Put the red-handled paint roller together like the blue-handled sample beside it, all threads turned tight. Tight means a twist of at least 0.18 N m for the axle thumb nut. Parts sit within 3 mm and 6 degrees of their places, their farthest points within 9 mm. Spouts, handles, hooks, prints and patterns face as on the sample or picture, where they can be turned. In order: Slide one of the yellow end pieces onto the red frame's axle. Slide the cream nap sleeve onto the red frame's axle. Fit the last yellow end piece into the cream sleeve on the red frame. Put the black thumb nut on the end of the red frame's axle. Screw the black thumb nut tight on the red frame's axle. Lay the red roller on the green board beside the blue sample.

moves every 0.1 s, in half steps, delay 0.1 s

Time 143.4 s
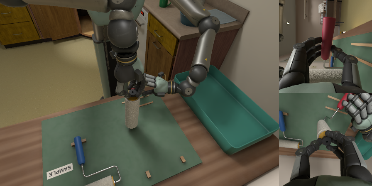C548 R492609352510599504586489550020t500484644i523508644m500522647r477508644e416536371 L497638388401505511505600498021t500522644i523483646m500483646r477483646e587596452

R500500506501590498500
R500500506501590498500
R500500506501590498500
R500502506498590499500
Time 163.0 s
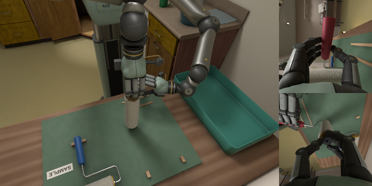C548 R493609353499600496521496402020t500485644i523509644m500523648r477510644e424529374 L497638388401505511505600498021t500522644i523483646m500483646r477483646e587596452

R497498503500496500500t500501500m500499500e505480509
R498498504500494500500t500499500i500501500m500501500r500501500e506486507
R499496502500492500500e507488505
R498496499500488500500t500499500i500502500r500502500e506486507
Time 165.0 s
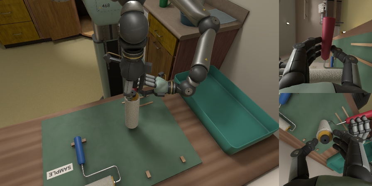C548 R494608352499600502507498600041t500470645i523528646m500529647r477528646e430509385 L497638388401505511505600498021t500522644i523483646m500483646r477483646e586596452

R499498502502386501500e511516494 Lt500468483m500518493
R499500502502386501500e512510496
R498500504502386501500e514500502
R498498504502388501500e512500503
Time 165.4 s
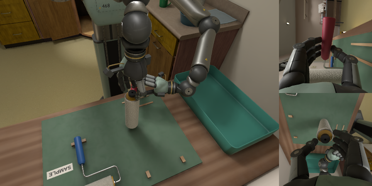C548 R494608352497600501430497571041t500470645i523528646m500529647r477528646e431510384 L497638388401505511505600498021t500522644i523483646m500483646r477483646e587596452

R497498503502388501500e509500504
R497498503502388501500e507500503
R498498504502388501500e504502500
R498498504500390500500
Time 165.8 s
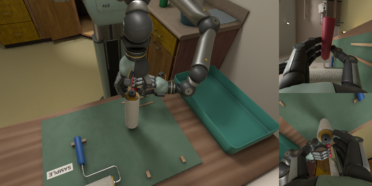C548 R494608353496600499400495495041t500470645i523528646m500529647r477528646e432510385 L497638388401505511505600498021t500522644i523483646m500483646r477483646e587596452

R497500503500388500500e500500500
R497498503502388501500e498502499
R497498503502388501500e497504497
R497496501502388501500
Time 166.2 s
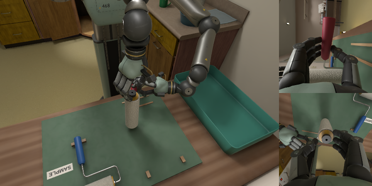C548 R494608353497600496437495422041t500470645i523528646m500529647r477528646e431509385 L497638388401505511505600498021t500522644i523483646m500483646r477483646e587596452

R497498503502392501500
R497498503502414501500
R497498503500442500500
R497500501500470500500
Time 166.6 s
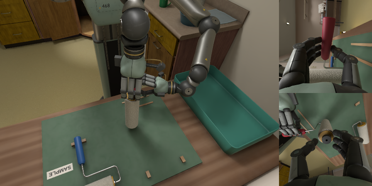C548 R494608353499600496496495400041t500470645i523528646m500529647r477528646e431505388 L497638388401505511505600498021t500522644i523483646m500483646r477483646e587596452

hold
hold
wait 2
Rt500504500i500497500m500496500r500497500
R497502503t500508500i500494500m500493500r500494500
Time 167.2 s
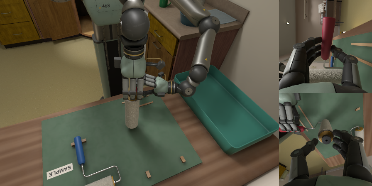C548 R494608353499600496500496400040t500470645i523528646m500528647r477528646e431505388 L497638388401505511505600498021t500522644i523483646m500483646r477483646e587596452

R498504506t500511500i500490500m500490500r500491500
R498504504t500512500i500489500m500489500r500489500
R498502504501504498500t500502499i500501500m500499500r500501500
R498502504501508498500t500504497i500501499m500498498r500501499
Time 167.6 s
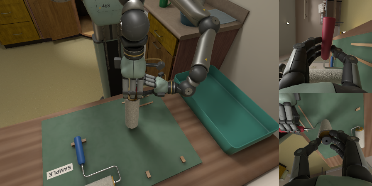C548 R494609353499600496499496400023t500481645i523518646m500522647r477518646e430506387 L497638388401505511505600498021t500522644i523483646m500483646r477483646e587596452

R497500503500520500500t500509495i500499498m500494497r500499498
R499500502500540500500t500515493i500494498m500491497r500494498
R501500503498560499500
R499500502498576499500t500513495i500494499m500487497r500494499
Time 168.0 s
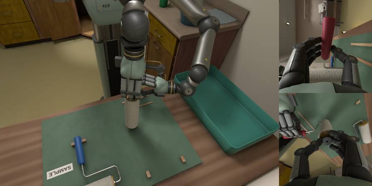C548 R494609353498600496471495405021t500485642i523516645m500524646r477516644e430508386 L497638388401505511505600498021t500522644i523483646m500483646r477483646e587596452

R500502500499586497500t500511496i500495499m500485496r500495499
R500504500501590498500m500484496
R500502500500588500500t500511496i500497499m500483495r500497499
R500502500500590500500m500482496r500498500
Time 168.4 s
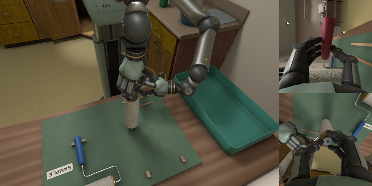C548 R494609353497600497419495442020t500486642i523512644m500524646r477512644e430513383 L497638388401505511505600498021t500522644i523483646m500483646r477483646e587596452

R500502500498590499500
R497502501498590499500i500499500
R497504501499590497500
R497504501501588498500t500511496m500481495r500499500
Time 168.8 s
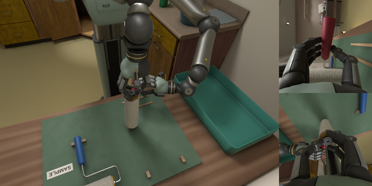C548 R494609352496600498400496505020t500486642i523510643m500524647r477511644e430518380 L497638388401505511505600498021t500522644i523483646m500483646r477482646e587596452

R497502501501590498500
R499502502499588497500
R498504504498588499500
R497504503500588500500
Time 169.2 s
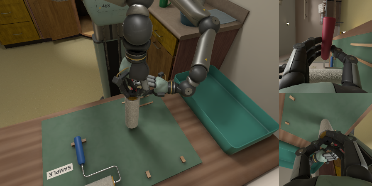C548 R494609351497600500425497566020t500486643i523510643m500524647r477510644e429522377 L497639389401505511505600498021t500522644i523483646m500483646r477482646e587596452

R497502503501590498500t500513495i500499500m500481495r500499500
R496504505499590497500
R494504504498590499500
R496502505500590500500
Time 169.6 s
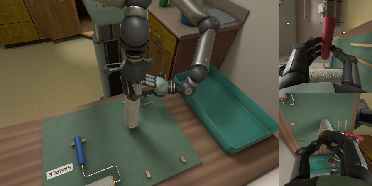C548 R494609351499600501483498599020t500485644i523509643m500523647r477509644e426527375 L497639389401505511505600498021t500522644i523483646m500483646r477483646e587596452

R496502505501590498500
R496504505500590500500
R496504505498590499500
R497502507498588499500
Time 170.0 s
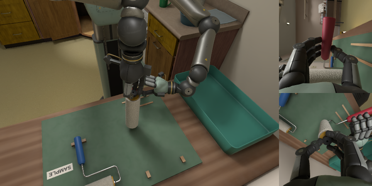C548 R493609351501600501549499587020t500485644i523509643m500523647r477509644e424530373 L497638388401505511505600498021t500522644i523483646m500483646r477483646e587596452

R497502507498588499500
R498504506501590498500
R498504506501588498500
R497502507498590499500
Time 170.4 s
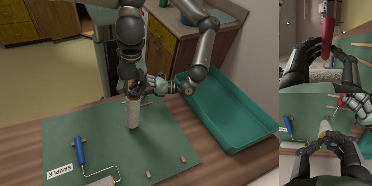C548 R493609352502600500592498539020t500485644i523509643m500523648r477509644e422531373 L497638388401505511504600498021t500522644i523483646m500483646r477483646e587596452

R497502507498590499500
R498502506500588500500
R500502506500590500500t500514495i500499500m500480494r500499500
R500502504498590499500
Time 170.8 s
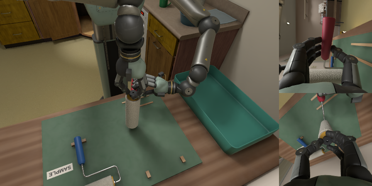C548 R493609352502600498596497472020t500485644i523509643m500523648r477509644e422531373 L497638388401505511504600498021t500522644i523483646m500483646r477483646e587596452

R500502504498588499500
R500502504498590499500
R500502504500590500500
R500502504500590500500
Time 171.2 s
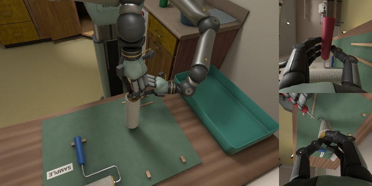C548 R493609353501600496558496419020t500486644i523508643m500524648r477508644e422530373 L497638388401505511505600498021t500522644i523483646m500483646r477483646e587596452

R499504502498574499500
R499502502498554499500
R499502502500532500500
hold
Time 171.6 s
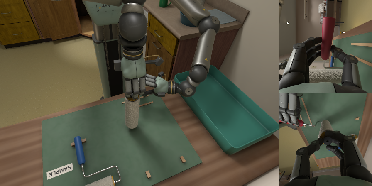C548 R493609353500600496521496402021t500485644i523508643m500524648r477508644e424529373 L497638388401505511505600498021t500521644i523483646m500483646r477483646e587596452

hold
R497502501500498500500t500511495m500483495e505488504
R497500501500496500500t500504498m500493498e503482508
R497498501500494500500t500499500m500500501e506484507
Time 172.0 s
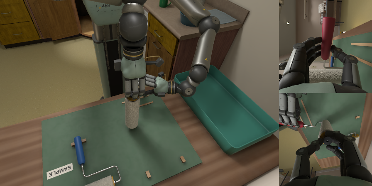C548 R493609353500600495521496402021t500485644i523508643m500524648r477508644e424527374 L497638388401505511505600498021t500521644i523483646m500483646r477483646e586596452

R497498501500494500500i500501500m500501500r500501500e509488506
R498498499500490500500i500502500m500501500r500502500e506486507
R498498499500480500500t500500499m500501499e506486507
R498496499500454500500t500498499i500503500m500503499r500504500
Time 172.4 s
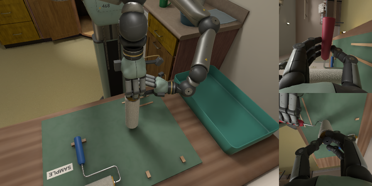C548 R493609353500600496529496405024t500483645i523510643m500525648r477509644e424524376 L497638388401505511505600498021t500521644i523483646m500483646r477483646e587596452

R498496499502428501500t500492500i500508501m500505499r500509501
R496498498502406501500t500487500i500514502m500507499r500514502e501484507
R498498499502394501500t500485500i500515502r500515502
R497498501500388500500t500489500i500511502m500503500r500511502
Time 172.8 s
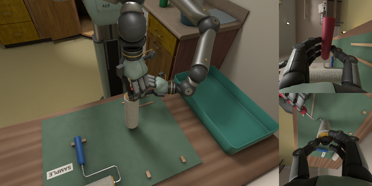C548 R493609352501600497582497443041t500472645i523521645m500531647r477521645e424520377 L497638388401505511505600498021t500521644i523483646m500483646r477482646e587596452

R497498501502388501500t500496500m500499500e504482510
R496498500502386501500t500501500i500503501r500503501
R497498501502386501500i500502501m500497500e514478514
R499498502502388501500r500501500
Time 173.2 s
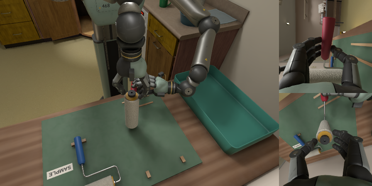C548 R493609352502600500597498524044t500469645i523527646m500531647r477527647e424515380 L497638388401505511505600498021t500521644i523483646m500483646r477482646e587596452

R499498502500388500500m500498500r500501500
R497500501500386500500e523476518
R497498501500388500500
R499498502502386501500
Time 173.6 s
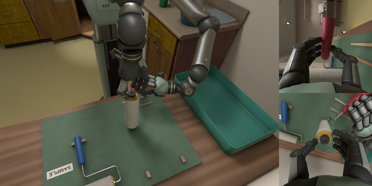C548 R493609352501600502547498588042t500469645i523528647m500529647r477528647e428510384 L497638388401505511505600498021t500521644i523483646m500483646r477482646e586596452

R499498502501390503500e522496509
R500498500500414500500e512510498
R499500502500444500500e504516491
R497498501500472500500
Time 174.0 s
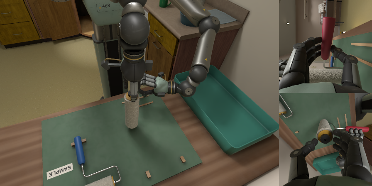C548 R494609352499600502485498599042t500469645i523528647m500529647r477528647e430510384 L497638388401505511505600498021t500521644i523483646m500483646r477482646e587596452

R497498501500490500500
hold
hold
hold
R495500502t500503500i500496500m500496500r500497500
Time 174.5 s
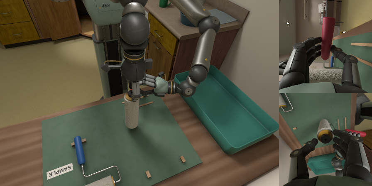C548 R494609352499600502480498598042t500469645i523528647m500529647r477528647e430510384 L497638388401505511505600498021t500521644i523483646m500483646r477482646e587596452

R494502500496500498500t500506500i500493500m500493500r500493500
R492502499t500509500i500490500m500490500r500490500
R494500500496502498500t500511500i500488500m500489500r500488500
R496500500t500511501i500494500m500494500r500495500
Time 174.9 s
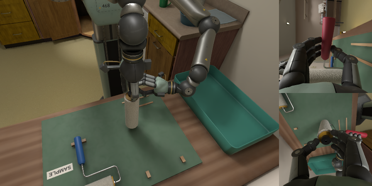C548 R493609352499600500481500598026t500477645i523519647m500521647r477519647e429510384 L497638388401505511505600498021t500521644i523483646m500483646r477482646e587596452

Rt500504501i500494500m500500499r500495500
Rt500502499i500498499m500496498r500499499
R497500501500502500500t500508496i500495498m500490497r500495498
R497502501501504498500t500515493i500493497m500486496r500492497
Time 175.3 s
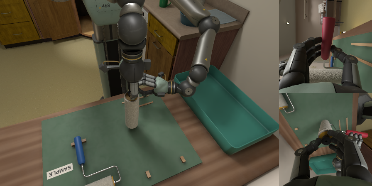C548 R493609351499600500481500598023t500481645i523514646m500521647r477515646e428510384 L497638388401505511505600498021t500521644i523483646m500483646r477482646e586596452

R497502501499508497500t500516493i500493497m500485496r500492497
R497502503498520499500t500516493i500493498m500484495r500493498
R497502503500538500500t500515494m500483495
R497504503501558498500m500482495
